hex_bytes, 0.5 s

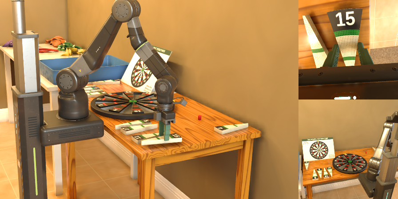R 76 662 1743, 0 100 0, 42 0 -91, 40. Base. Camera 700, 1 28 96, 100 -2 0

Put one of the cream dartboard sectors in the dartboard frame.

8155715A07F9802B1BB9D800800800
